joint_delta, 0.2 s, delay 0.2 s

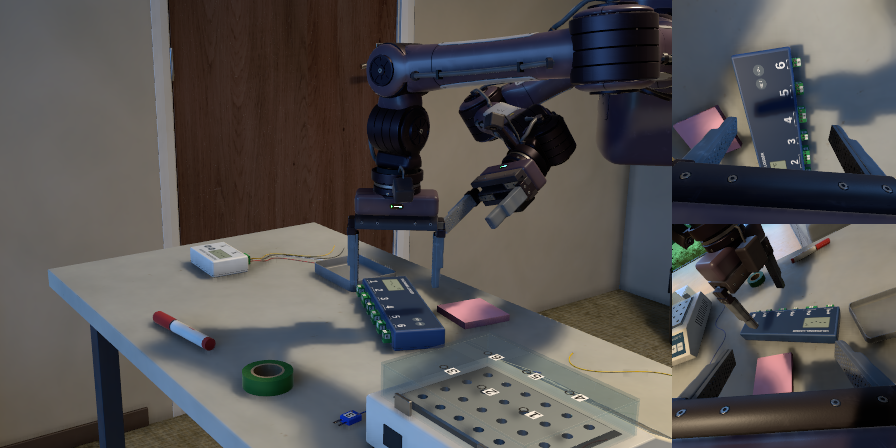R joints 59 8 -96 117 -7 -66 -82, 337 235 122, 56 67 -50, 61 -73 -30, 110. L joints 111 72 -117 106 -81 4 40, 432 379 77, 1 0 -100, 99 12 1, 102. Torso joints 671. Camera 288 1534 474, 19 -95 -27, -98 -19 0

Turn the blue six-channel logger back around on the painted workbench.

R500500499500501500500500 L490503517517492497646500
